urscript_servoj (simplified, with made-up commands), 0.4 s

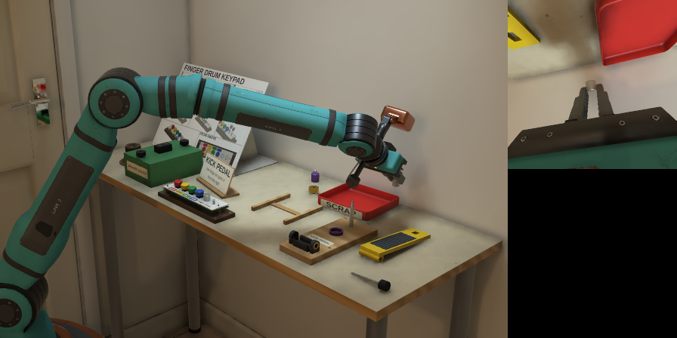R joints 49 25 79 45 47 -67, 781 -649 113, 74 -6 -67, 8 100 0, 17. Base. Camera -677 -1452 737, 71 62 -35, 66 -75 -1
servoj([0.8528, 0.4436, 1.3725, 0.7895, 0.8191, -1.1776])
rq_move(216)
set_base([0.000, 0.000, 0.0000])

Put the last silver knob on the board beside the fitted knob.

servoj([0.8325, 0.2322, 1.6504, 0.7874, 0.7010, -1.1285])
rq_move(255)
